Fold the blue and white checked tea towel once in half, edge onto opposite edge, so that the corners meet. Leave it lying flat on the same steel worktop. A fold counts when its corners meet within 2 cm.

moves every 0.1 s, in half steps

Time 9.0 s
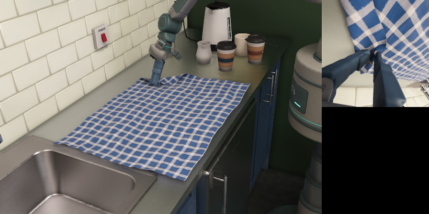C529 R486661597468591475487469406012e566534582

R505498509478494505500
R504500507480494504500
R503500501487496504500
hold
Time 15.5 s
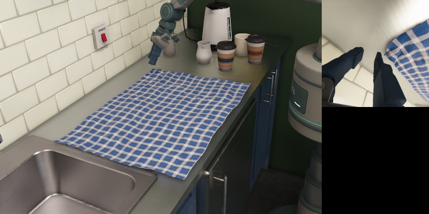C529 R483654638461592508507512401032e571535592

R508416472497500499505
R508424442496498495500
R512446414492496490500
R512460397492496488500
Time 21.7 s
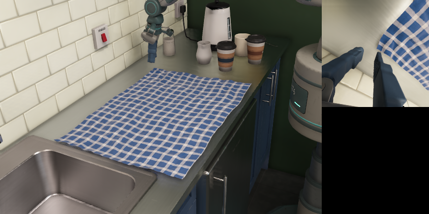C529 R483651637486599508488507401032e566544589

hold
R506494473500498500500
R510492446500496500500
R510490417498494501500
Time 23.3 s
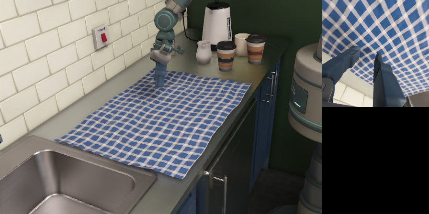C529 R493647560485599497509499400040e569515553

R517490385494492500503
R517492385494492500500
R517492385494490500500
R516490383494490502500
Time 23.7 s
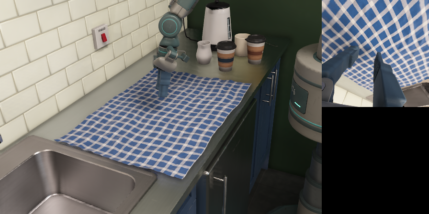C529 R496646536485599493516495401043e570511542

R517490385496490501500
R517492385496492499500
R515492386494492500504
R515490386494492500500
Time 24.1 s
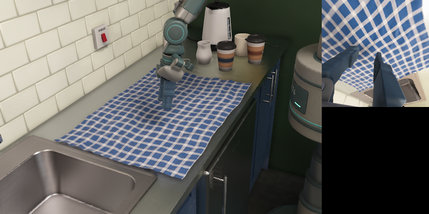C529 R499645511485598489521493403043e572510530

R518490387494490502505
R517490385494490502500
R517490385494490500500
R515490386496492499500
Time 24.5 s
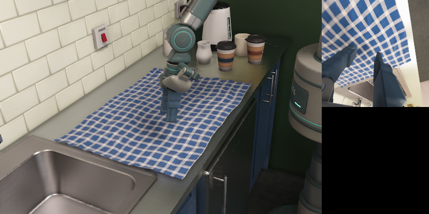C529 R502643487485598486528490404048e574510518

R516492387496492501503
R516492387494490502500
R518490389494490500500
R518490389494492500500
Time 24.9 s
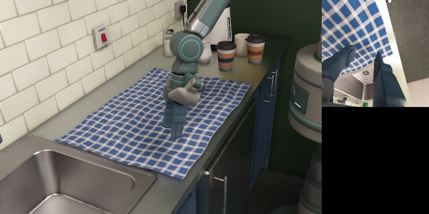C529 R505642463486597482534488407051e577512506

R516492389494492502503
R516500394494490502500
R515514405496492499500
R510536440496496499500
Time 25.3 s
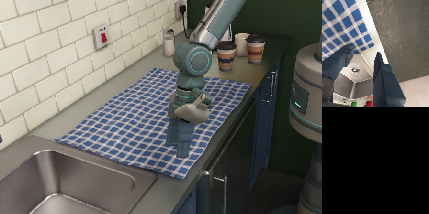C529 R508644442487597479539486409054e578518496

R505552475
R502538499
hold
hold
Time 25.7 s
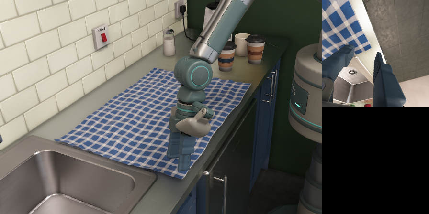C529 R508650440487597478539485409054e576523493

hold
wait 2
R501498504
R500496506
hold
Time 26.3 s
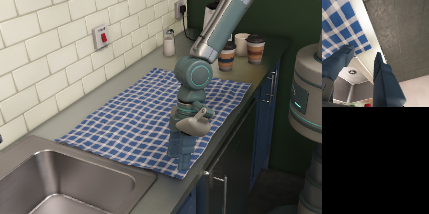C529 R508651441487597478539485409054e576523493

hold
hold
R490516509500498500500
R480532517500496500500
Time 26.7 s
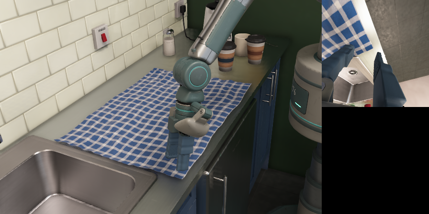C529 R507653442487597478540485410054e575524493

R475538521500496500500
R480530517501496502500
R489516512
hold
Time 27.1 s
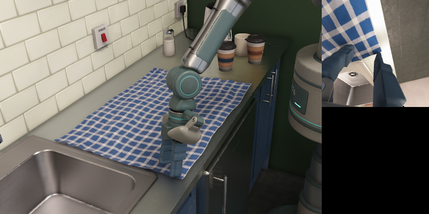C529 R503658445487597478542485411054e571530494

hold
hold
R503498501
R503502501
R503506501
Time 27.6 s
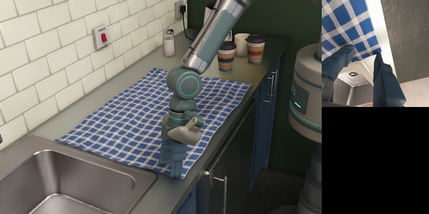C529 R503659445487597478542486411054e571530494

R503508501
R501508502
R501508502
R501508502
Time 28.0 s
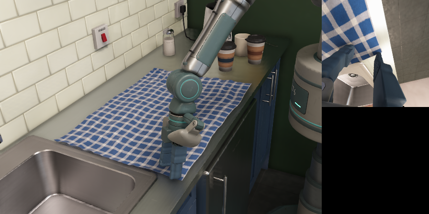C529 R503661445487597479542486410053e571531493

R503496501
hold
hold
hold
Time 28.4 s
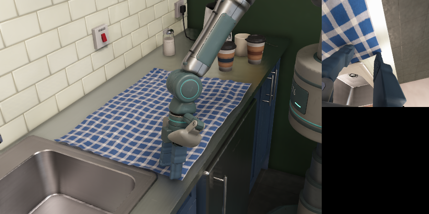C529 R503661444487597479542486410053e571531493

hold
hold
R501504502503502501500
R499508504507502502488
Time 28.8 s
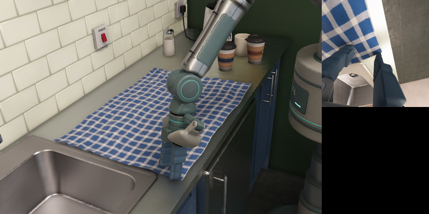C529 R503661445486597479542487410053e571532493

R496508514
R491506524500500500479
R491504530496500499500
R494504525493498498491
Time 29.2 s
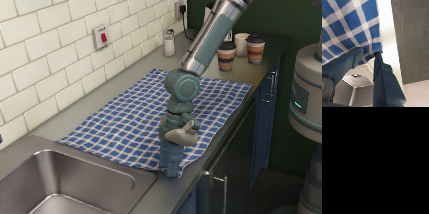C529 R500662449486597480541488410028e570532494

R496504520490498495500
R496504518487498494495
R497504518487496494500
R499504515485496494496
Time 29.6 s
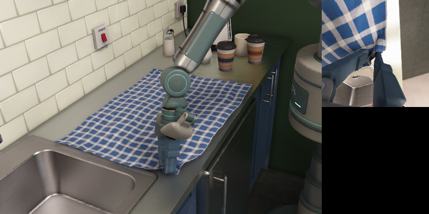C529 R499662452490596472543479412016e567532499

R500504513483496493500
R500504513483496493497
R499504511483494493500
R501504508483496493488
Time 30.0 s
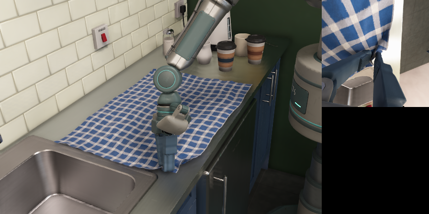C529 R498662453496592460544466417008e564534504

R502504506488498496500
R503504503
hold
hold
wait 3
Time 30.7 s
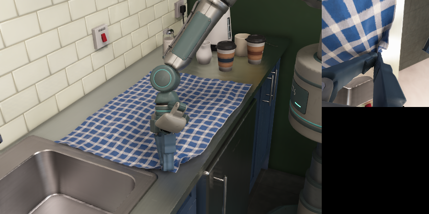C529 R498662454498590457543462418000e562535506

R508494510505502503500
R512482517513504506500
R518468523520506508500
R521456527524508509500
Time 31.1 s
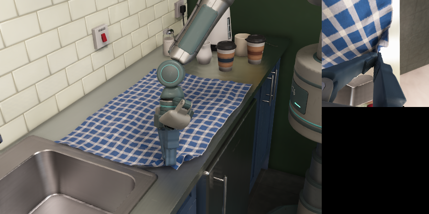C529 R500659456494593464542470415000e566529505

R522452529525510511500
R518456528522508510500
R513472519515506506500
R505488509507502502500
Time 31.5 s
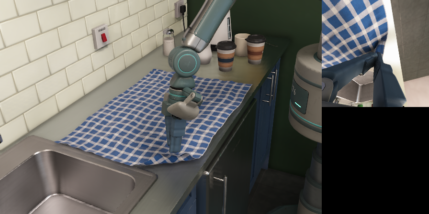C529 R503651461486597479538486409000e572519504

hold
hold
hold
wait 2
R504496501
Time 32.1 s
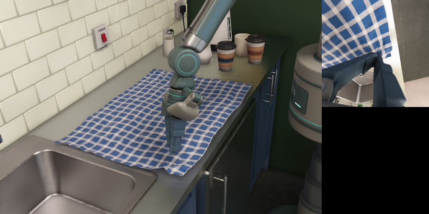C529 R503651461486597479539486409000e573519503

hold
hold
hold
R504498486497502503515
R504498467496504506532
